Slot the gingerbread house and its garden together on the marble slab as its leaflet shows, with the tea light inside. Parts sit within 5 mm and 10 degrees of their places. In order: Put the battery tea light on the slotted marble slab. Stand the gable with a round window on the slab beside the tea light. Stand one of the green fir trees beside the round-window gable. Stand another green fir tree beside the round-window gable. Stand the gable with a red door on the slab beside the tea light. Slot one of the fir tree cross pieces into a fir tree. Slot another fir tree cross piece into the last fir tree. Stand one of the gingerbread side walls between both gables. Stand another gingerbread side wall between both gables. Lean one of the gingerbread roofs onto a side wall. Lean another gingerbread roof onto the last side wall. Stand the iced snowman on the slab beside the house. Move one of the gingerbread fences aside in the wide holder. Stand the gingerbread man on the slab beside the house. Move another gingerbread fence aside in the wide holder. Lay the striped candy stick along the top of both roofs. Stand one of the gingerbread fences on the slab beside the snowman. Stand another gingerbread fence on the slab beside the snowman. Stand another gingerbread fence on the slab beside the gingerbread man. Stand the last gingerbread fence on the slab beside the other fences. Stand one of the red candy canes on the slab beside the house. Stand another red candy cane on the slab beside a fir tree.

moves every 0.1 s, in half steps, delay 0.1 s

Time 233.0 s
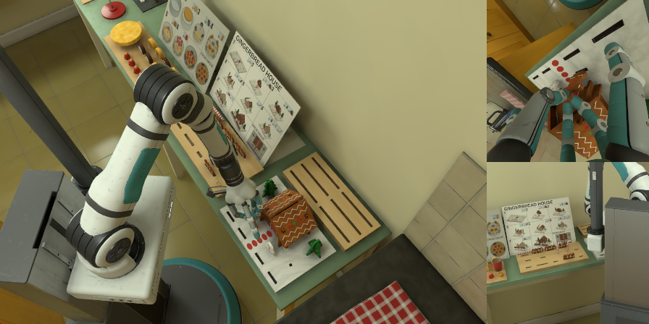C560 R489818381529586458585498553004t500491647i590471645m506509647r494509647l409471645e452667384

hold
R496500500500498498500
hold
R494500499500498498500
R494500499500498498500
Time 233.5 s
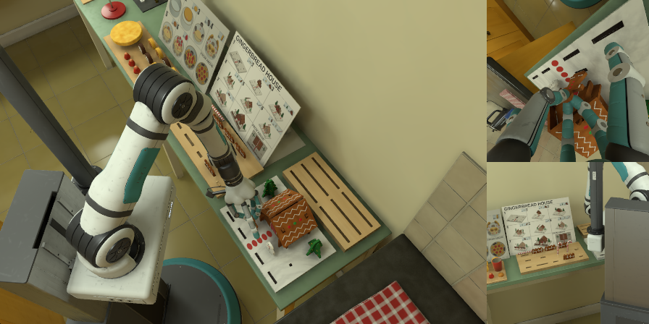C560 R489818381530586458584497554004t500491647i590471645m506509647r494509647l409471645e451667384

hold
R498500498
hold
hold
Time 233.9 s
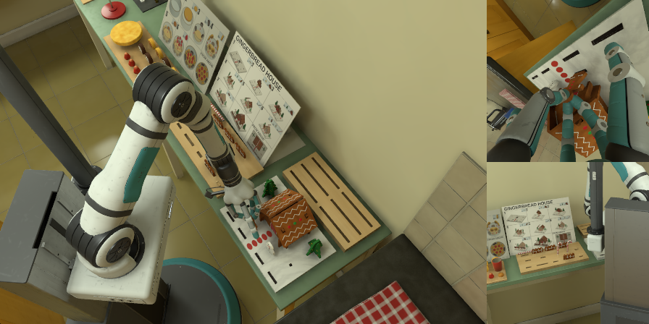C560 R489819381531585458584496555004t500491647i590471645m506509647r494509647l409471645e451667385

hold
R498502498m493490493r506490494
R500504498
R500504498
R498504500
